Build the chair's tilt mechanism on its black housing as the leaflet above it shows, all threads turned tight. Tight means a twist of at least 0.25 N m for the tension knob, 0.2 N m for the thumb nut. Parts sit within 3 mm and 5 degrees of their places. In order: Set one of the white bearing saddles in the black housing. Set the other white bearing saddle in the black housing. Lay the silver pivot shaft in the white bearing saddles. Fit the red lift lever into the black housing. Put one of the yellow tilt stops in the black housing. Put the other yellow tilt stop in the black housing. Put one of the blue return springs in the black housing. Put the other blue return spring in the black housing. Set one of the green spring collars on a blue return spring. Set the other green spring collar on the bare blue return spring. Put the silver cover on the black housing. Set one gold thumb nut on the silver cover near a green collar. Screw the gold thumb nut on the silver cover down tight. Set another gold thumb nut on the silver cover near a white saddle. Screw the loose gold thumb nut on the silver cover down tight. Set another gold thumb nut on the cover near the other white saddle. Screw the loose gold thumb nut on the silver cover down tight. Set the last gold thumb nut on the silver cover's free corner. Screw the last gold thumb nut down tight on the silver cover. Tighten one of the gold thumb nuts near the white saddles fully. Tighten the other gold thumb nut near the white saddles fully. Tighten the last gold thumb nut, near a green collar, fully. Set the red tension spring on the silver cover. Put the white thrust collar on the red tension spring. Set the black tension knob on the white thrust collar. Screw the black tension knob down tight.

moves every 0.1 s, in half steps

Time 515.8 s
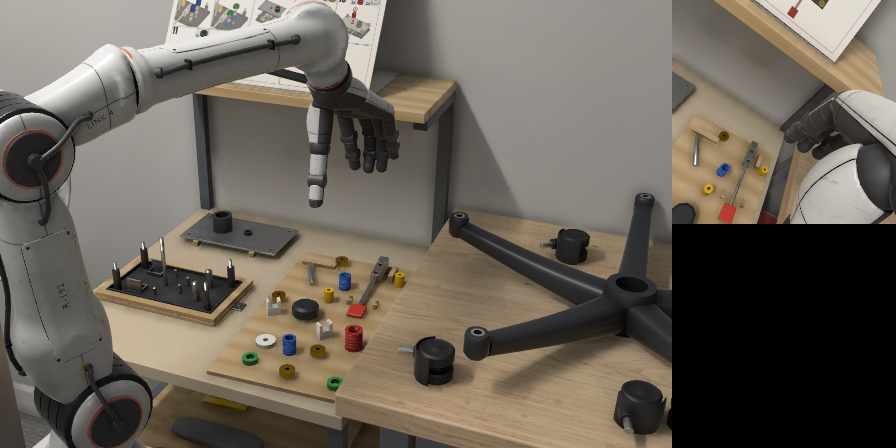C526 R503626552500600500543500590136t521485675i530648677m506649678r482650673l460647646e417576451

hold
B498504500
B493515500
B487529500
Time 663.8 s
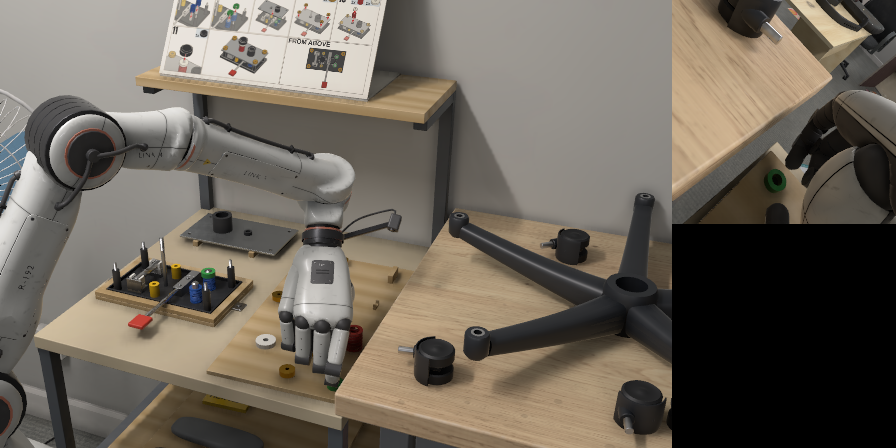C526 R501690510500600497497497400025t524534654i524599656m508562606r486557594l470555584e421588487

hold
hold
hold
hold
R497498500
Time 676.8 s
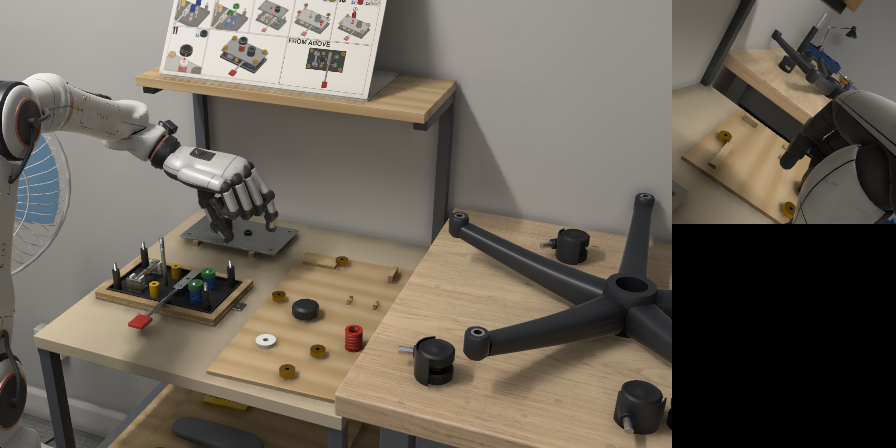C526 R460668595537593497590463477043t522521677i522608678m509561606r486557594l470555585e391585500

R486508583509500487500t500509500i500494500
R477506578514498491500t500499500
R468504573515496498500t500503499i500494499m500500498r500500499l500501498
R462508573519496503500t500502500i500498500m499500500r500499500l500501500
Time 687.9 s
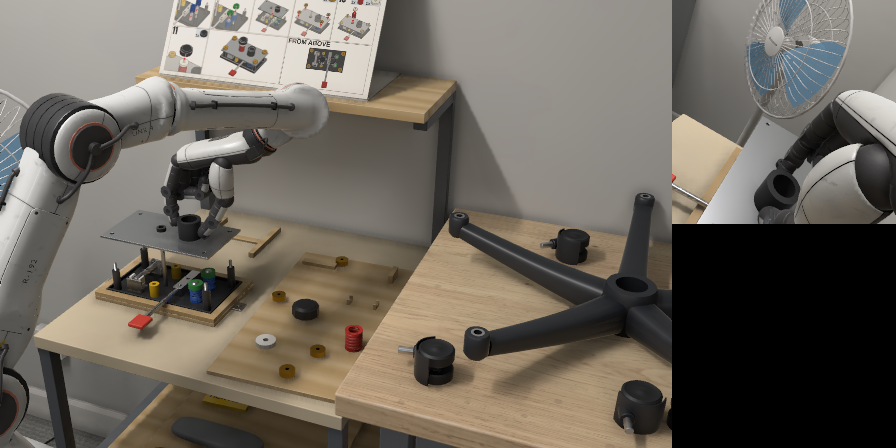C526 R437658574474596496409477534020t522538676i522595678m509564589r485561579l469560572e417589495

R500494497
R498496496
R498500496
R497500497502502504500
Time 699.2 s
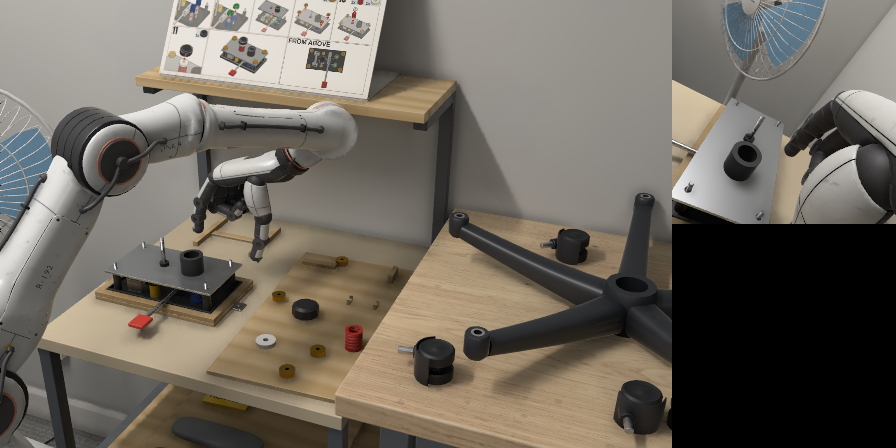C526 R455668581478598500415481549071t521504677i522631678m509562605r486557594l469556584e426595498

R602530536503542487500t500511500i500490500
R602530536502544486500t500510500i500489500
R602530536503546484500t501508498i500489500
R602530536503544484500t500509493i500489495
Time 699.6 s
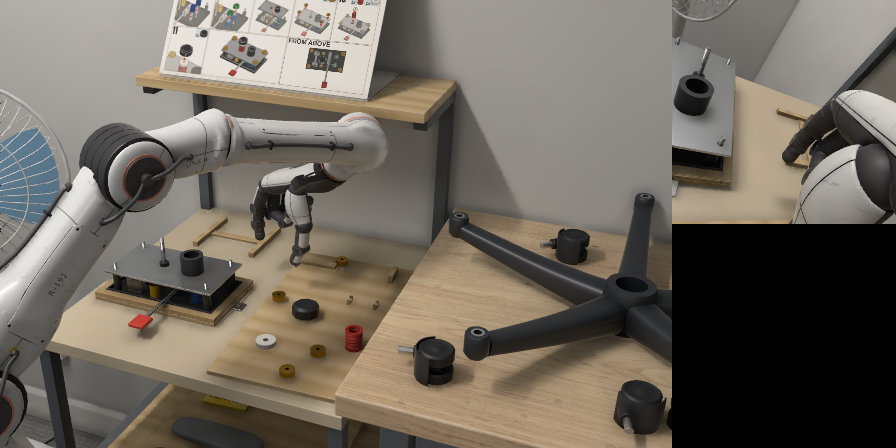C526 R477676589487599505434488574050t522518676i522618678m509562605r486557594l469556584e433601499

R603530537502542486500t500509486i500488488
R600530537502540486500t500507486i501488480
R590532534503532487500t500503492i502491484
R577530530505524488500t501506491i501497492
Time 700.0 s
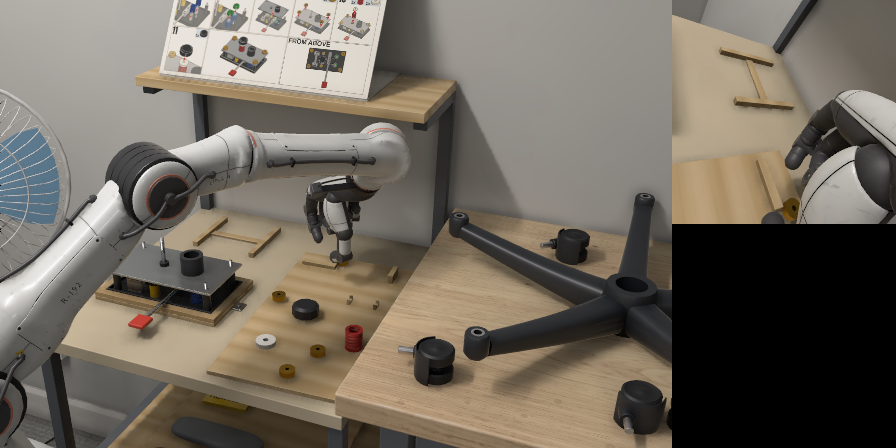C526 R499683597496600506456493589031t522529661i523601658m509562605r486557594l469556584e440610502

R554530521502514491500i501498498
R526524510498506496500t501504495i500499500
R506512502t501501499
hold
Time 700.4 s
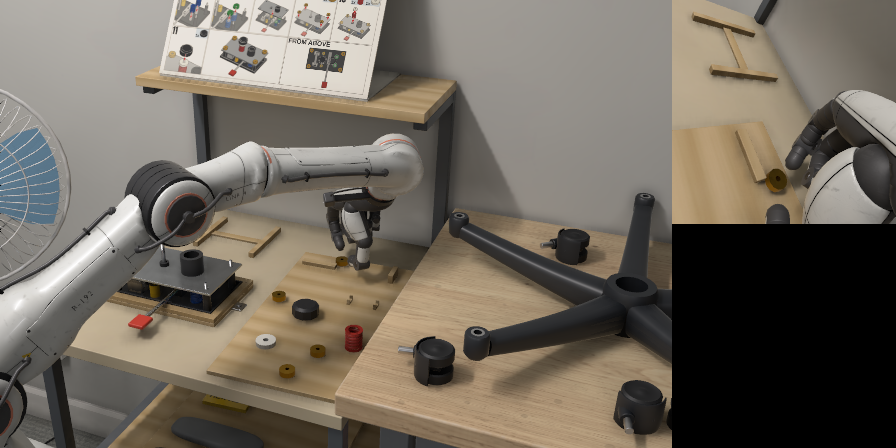C526 R507689600498600505462494592025t523534655i523599656m509562605r486557594l469556584e444616505

hold
hold
R497498503503500497500t500503500i500497500
R495500509505498497500t500504499i500497499m500500499r500500499
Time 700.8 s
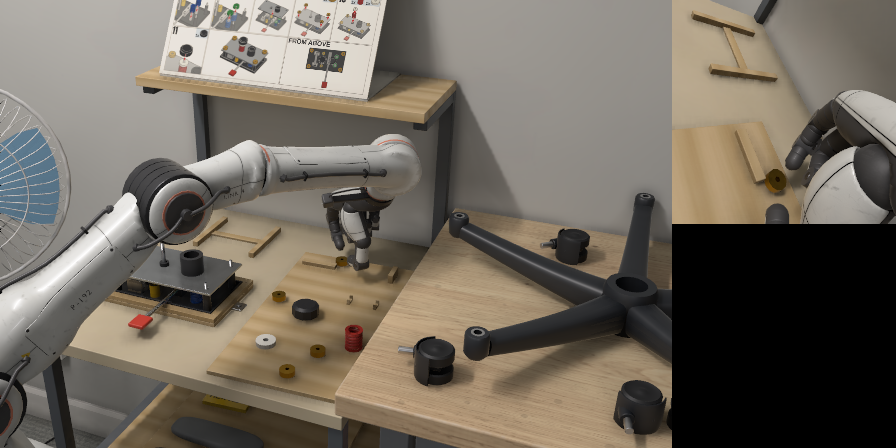C526 R507688600500600506462494592024t524535655i524598657m509562605r486557594l469556584e443615504

R491506516504492498500t500502500i500498500m500501500r501500500
R490516521501486498500t500502499i500498499m500500499r500500499
R494524516498490499500t500500501i500500501m500500501r500500501
R498524506496496502500t500499500
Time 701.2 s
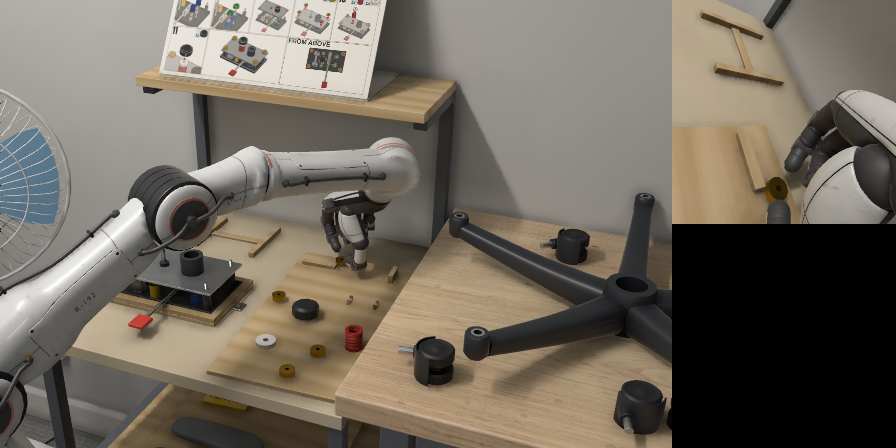C526 R505692604500600508455493589020t524538654i524596656m509562605r486557593l469556584e445619507

R498516499495500503500i500501500
R500508497493500502500
R498502499
hold
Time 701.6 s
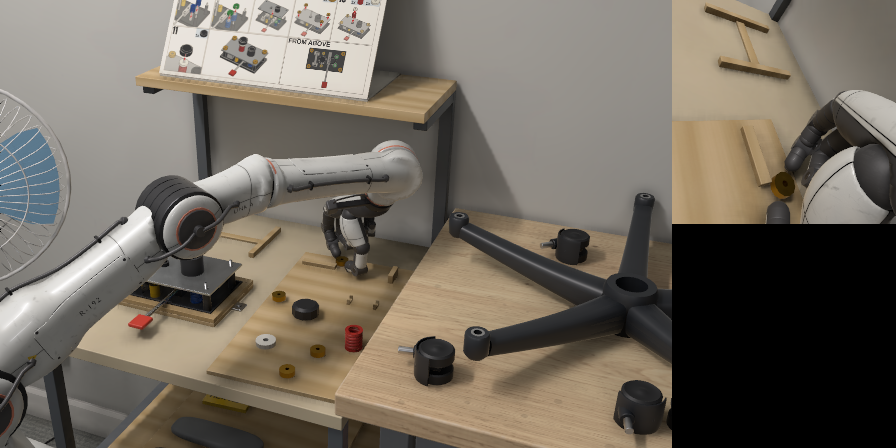C526 R505695604499600503455496589022t524536654i524597656m509562606r486557594l469556584e446624509

R498498499
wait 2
R498500499
hold
R498500499
R498500499t500504500i500498500
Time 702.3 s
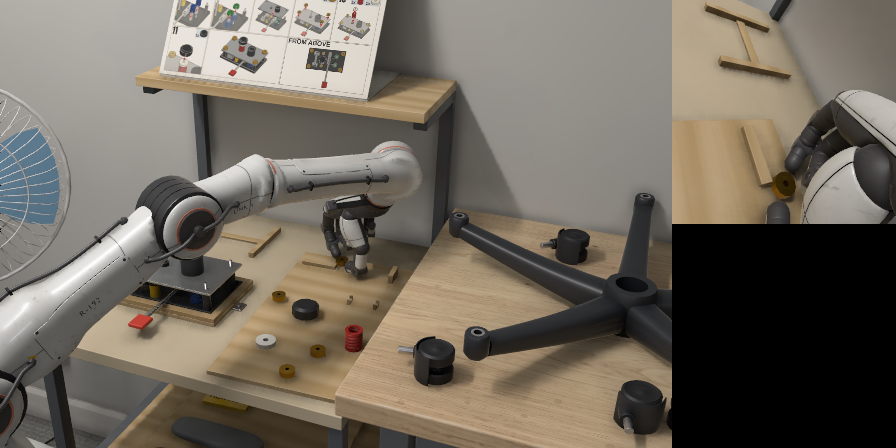C526 R505695604499600503455497589022t524536654i524597656m509562606r486557594l469556584e446624509

Rt501506500i501495500
hold
Ri500495500
Ri500495500
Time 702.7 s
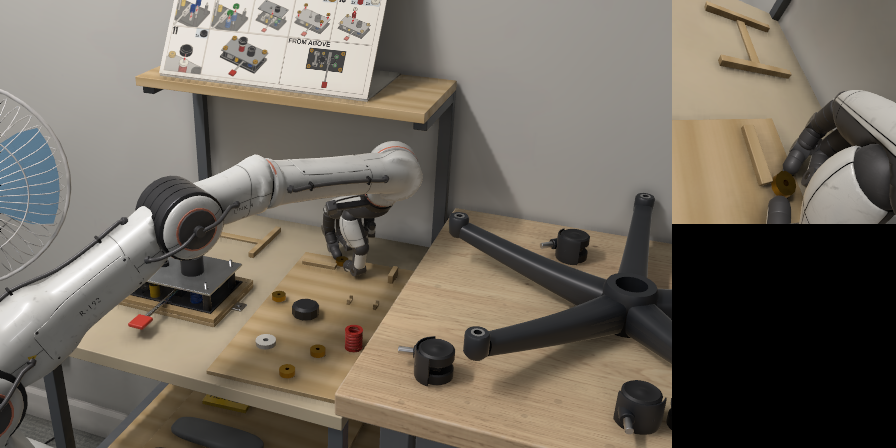C526 R505695604499600503455497589013t524542654i525591656m509562606r486557594l469556584e446624509

Ri500495500
R498500499t500502500i501495500
Rt500503500i501495500
Rt500504500i501495500
R498502499t501500500i500499500r500500499
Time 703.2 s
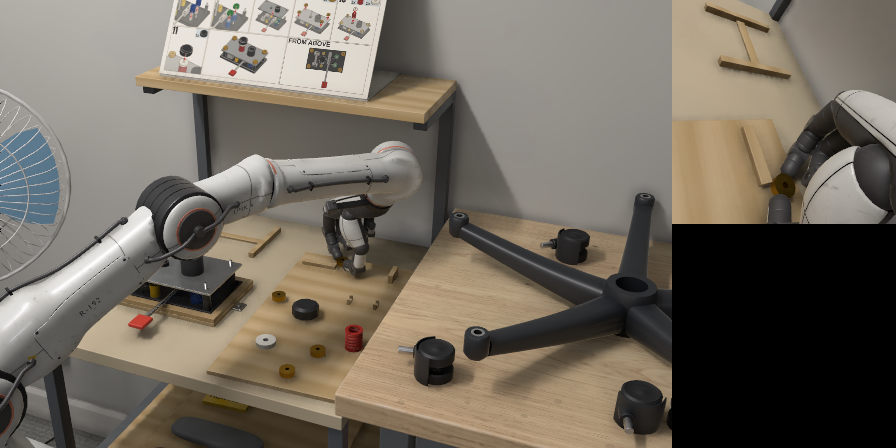C526 R505695604499600503455496589009t524544655i525586657m509562606r486557594l469556584e446624509

Rt500502499i500498498m500500498r500501498l501500499
Rt500504498i500496497m500499495r500500496l501501496
R498500499r500500496
Ri501496499m500500495r500500496l501501496
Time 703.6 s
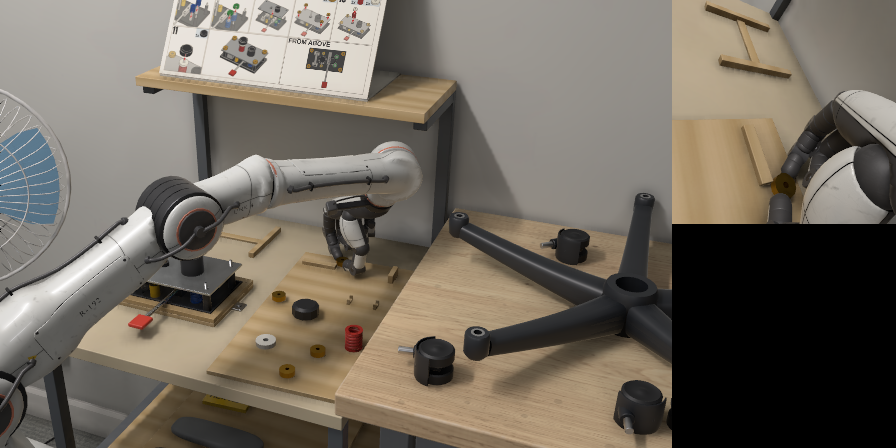C526 R505695604499600503455497589008t524544654i525586656m509561601r486557590l470557581e446624509

Rm500500495r500500496l501501497
Rm500500496r500501496l501501497
Rt500504499i500496499m500500496r500501496l500501497
R498496499m500500496r500501496l500500497
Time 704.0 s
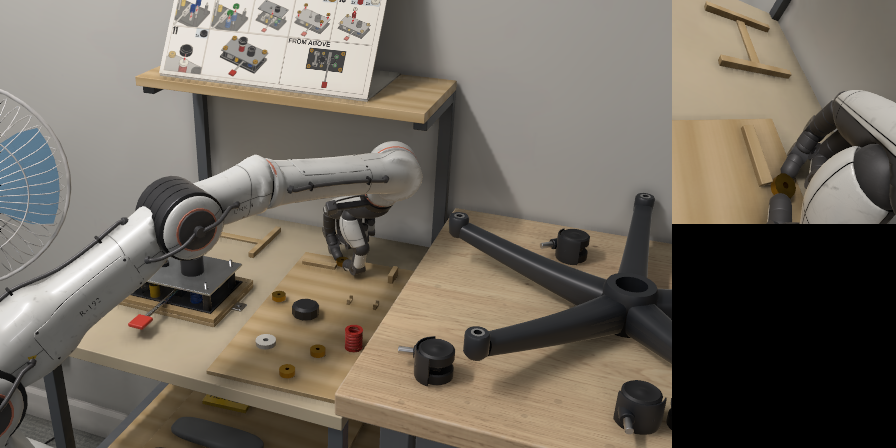C526 R505695604499600503455497589008t524544654i525585656m509561595r486558585l470558576e446624509

R498488499t501504499m500500496r500501496l500501497
R497480497m500501496r499501496l500501497
R494470495507500498500
R484466491511500496500m500502498r499502498l500500498
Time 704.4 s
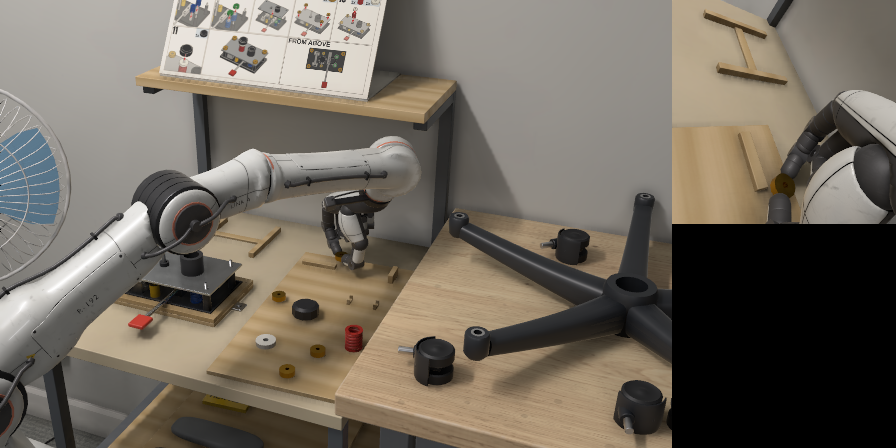C526 R505691604500600506455494589009t525544654i525585657m509562590r486558581l469559573e445621508

R453462478
R420464464497500500500
R398466456493498502500
R389472453492498503500
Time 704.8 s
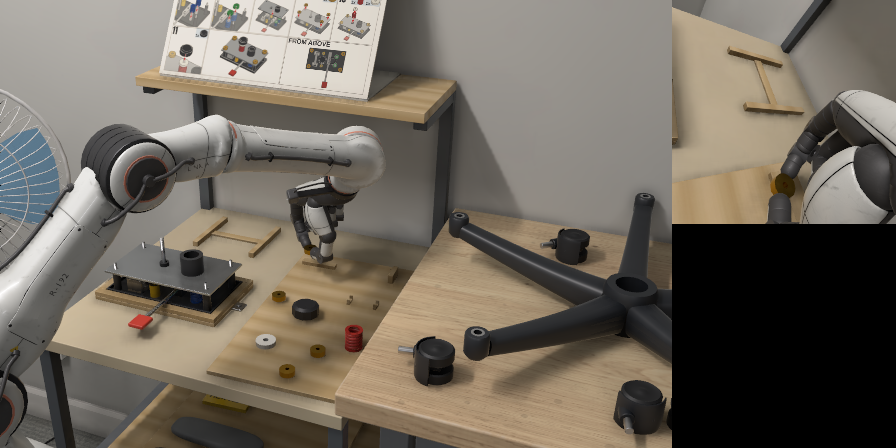C526 R487684596500600506454495589009t525544654i525585657m509563590r485560580l469559572e433601500

R391474452493498505500
R389474451495496503500
R395476453
R404478458
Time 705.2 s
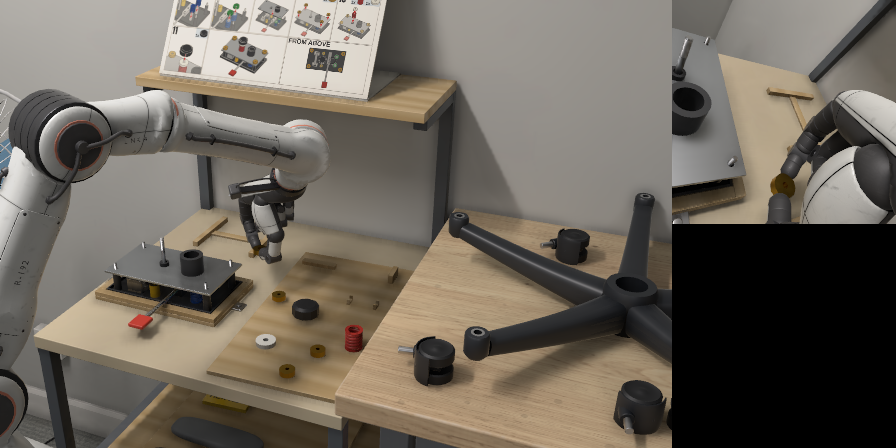C526 R464679586500600504453496588009t525544654i525585657m509563590r485560580l469559572e416586489

R430484468497498503500
R455490479
R477494490
hold
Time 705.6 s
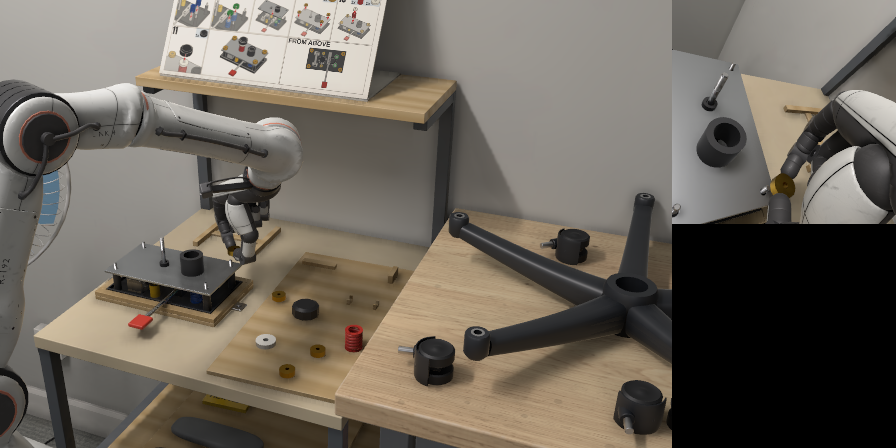C526 R456677582499600503453497588009t525544654i525585657m509563590r485560580l469559572e408581483

hold
hold
hold
R497500497
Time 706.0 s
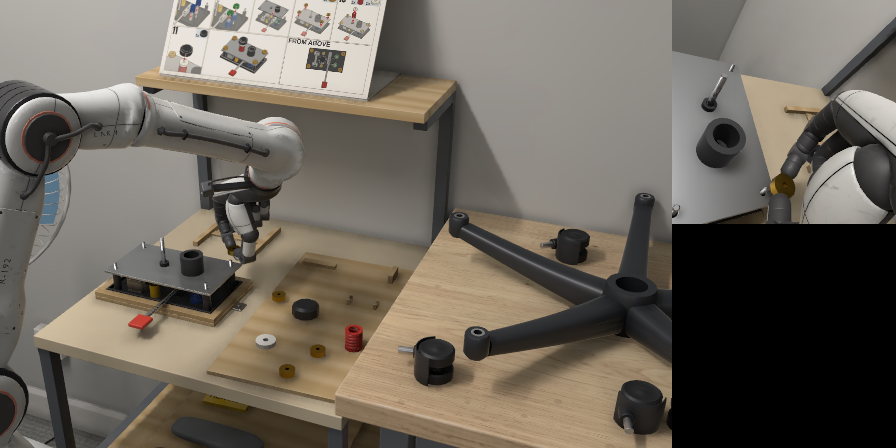C526 R456677582498600503453497588009t525544654i525585657m509563590r485560580l469559572e408582484

R495502496
R494502495
R494502495502500501500
R494504495
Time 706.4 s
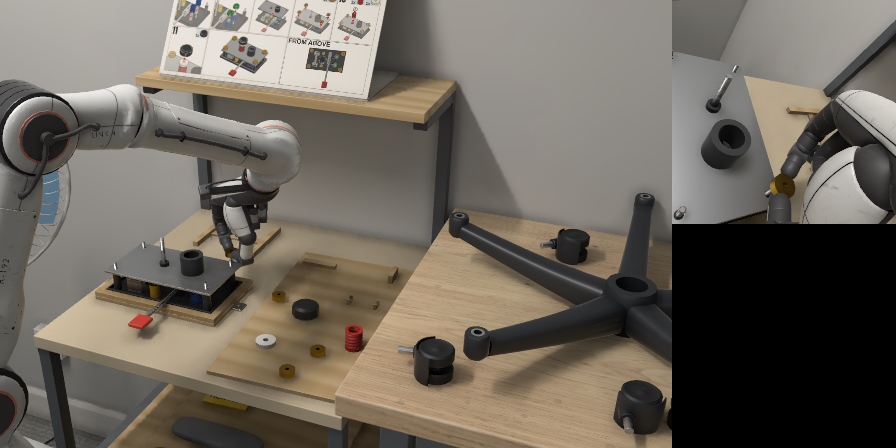C526 R454678581498600503453496588009t525544654i525585657m509563590r485560580l469559572e408581483

R495504496
R495506496
R497506497
R498508499
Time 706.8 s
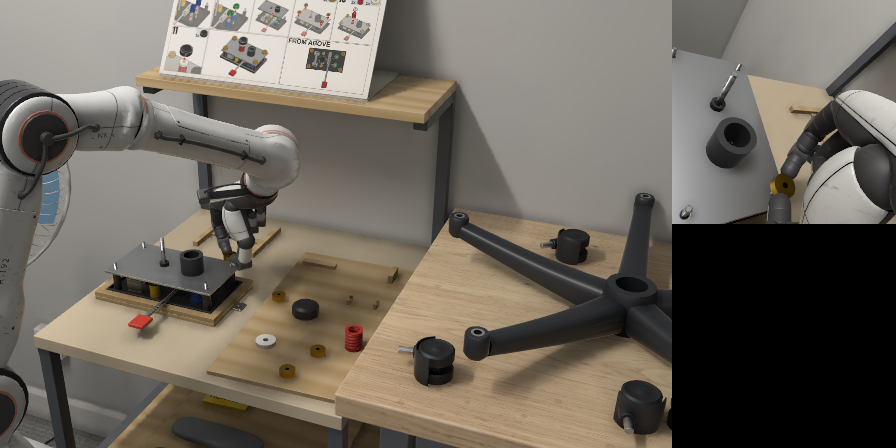C526 R454680581497600503453496588009t525544654i525585657m509563590r485560580l469559572e408581483

R500508500
R498508499501500498500
R500508497
hold
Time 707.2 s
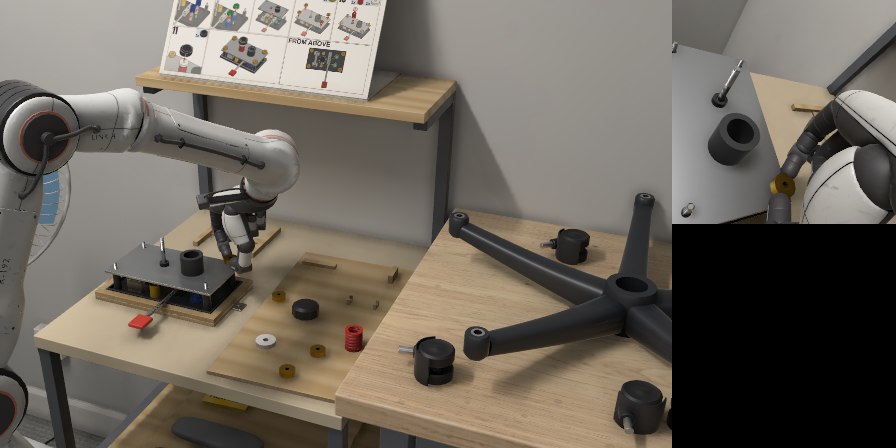C526 R454682581498600504453496588009t525544654i525585656m509563590r485560580l469559572e408581483

R498498499
hold
hold
Rt499504499i501496498m500501499r500501499
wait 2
Rt501506498i501495498
Rt500500499i500500499m500500502r500499502l500500502
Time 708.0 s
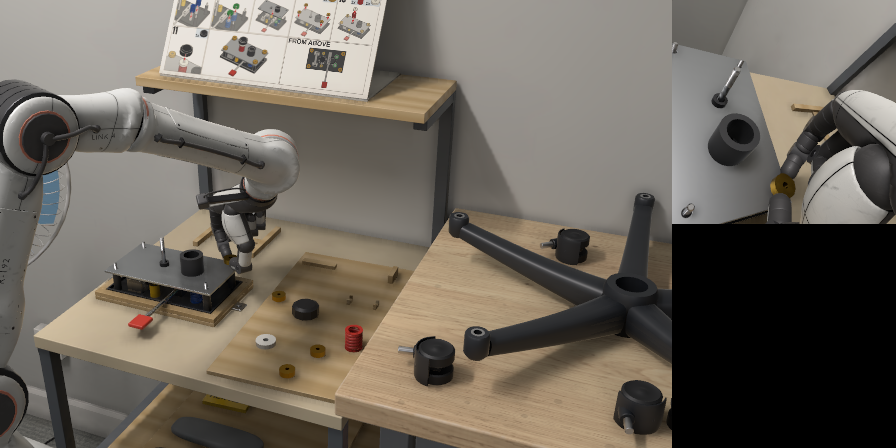C526 R454682581498600504453496588009t525544654i526585656m509564589r486560579l469559572e408581483

Rt500495500i500505500m500499504r500499503l500499503
Rt497496500i502504500m500499504r500499504
Rt492498500i507502500m500500503l501499502
R501498498t487503500i512497500m500500503r500500502l501500502
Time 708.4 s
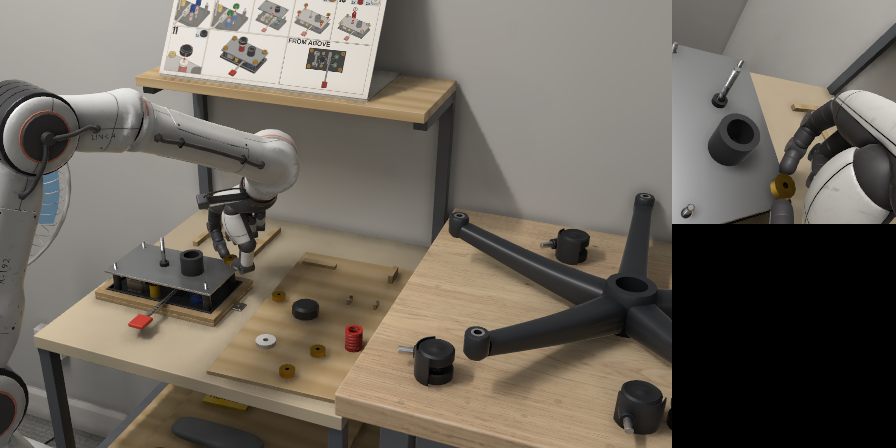C526 R454682581498600504453496588015t519540654i531589656m509564593r486559583l469558575e408581483

Rt487505500i513495500r500500502l501500502
Rt492506500i507494500m500500502
Rt499506500i501494499m500500502r500499502l501499502
Rt504508499i496493498
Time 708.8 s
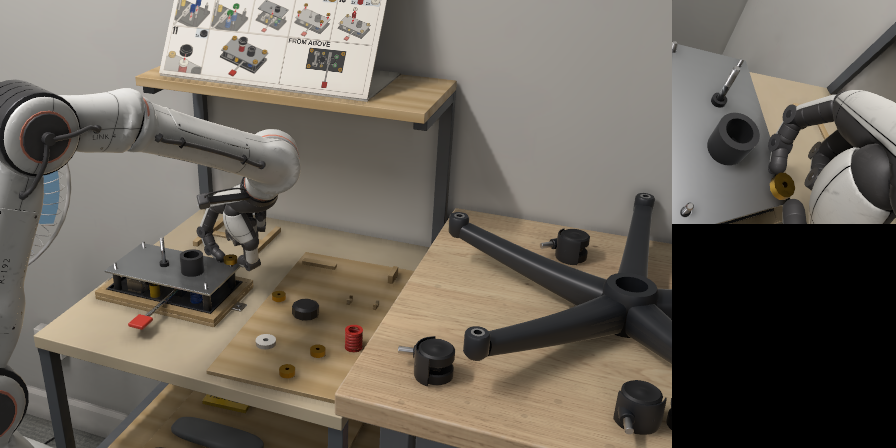C526 R454682581498600504453496588004t509548654i540582656m509564596r486559586l469557578e408582483

Rt505508499i495493498
Rt505504499m500500501r500500501
Rt505503499i496496498
Rt506502499i496496498
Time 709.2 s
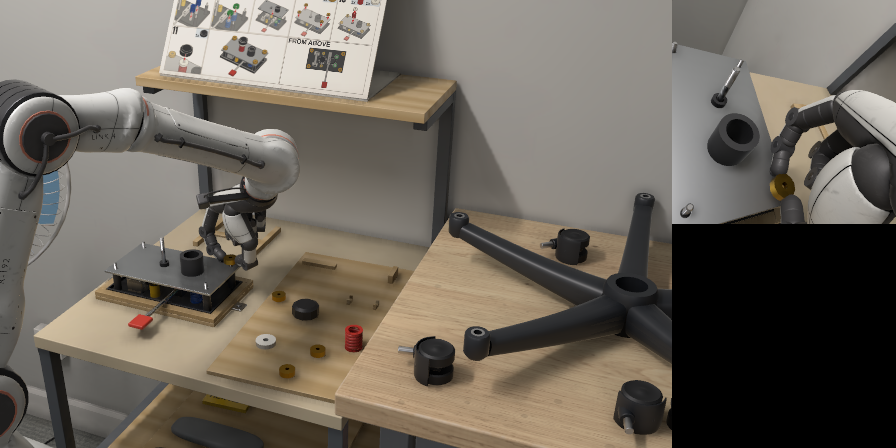C526 R454682581498600504453496588002t513549654i537581657m509563597r486558587l470557578e408581483

Rt507502498i495497497
Rt508502498i494497497m500500501l500500501
Rt509502498i494496497
Rt508503498i494496497r500500501
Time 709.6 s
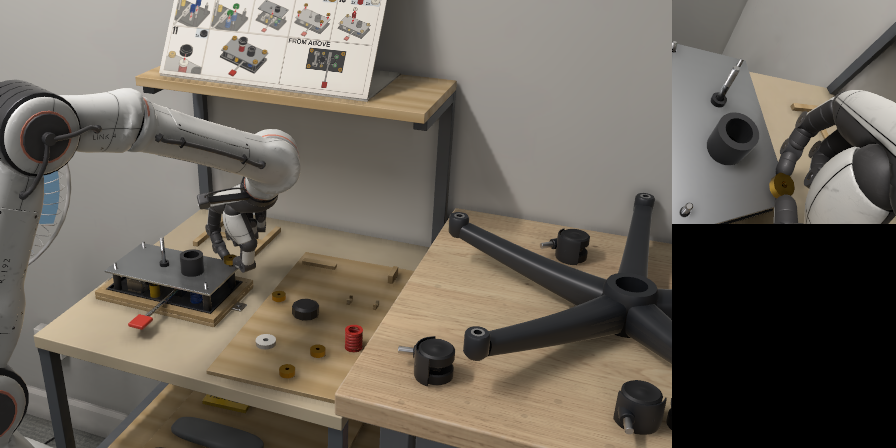C526 R454682581498600504453496588007t520545654i530584657m509563598r486558587l469557579e408582483

Rt507504498i495495498
Rt506505498
Rt503498500i499502500
R497498497t501495500i500504500
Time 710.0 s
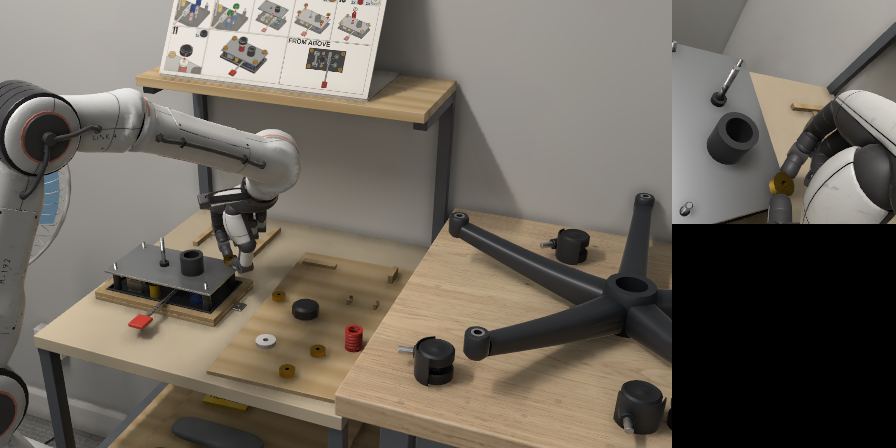C526 R454682581498600504453496588010t524543654i526586657m509563598r486558588l469557579e408582483

Rt500495500i501504500
Rt495497500i505502500
Rt489501500i510499500
Rt486505500i513495500
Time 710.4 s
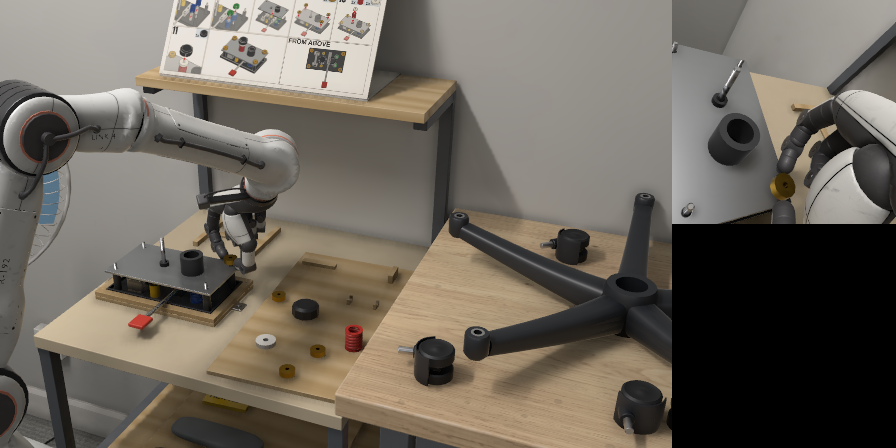C526 R454682581498600504453496588014t516540654i534588657m509563598r486558588l469557579e408581483

Rt489507500i509494499
Rt496507500i503494499
Rt502507499i498494498
Rt505508498i496493498
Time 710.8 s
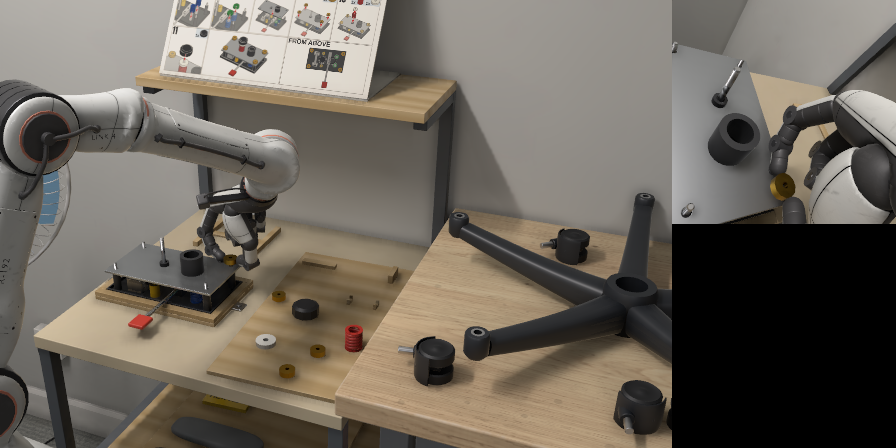C526 R454682581498600504453496588001t510549654i539581656m509563598r486558588l469557579e408581483

Rt505505499
Rt505503499i496496498
Rt506502499
Rt507502499i495497498
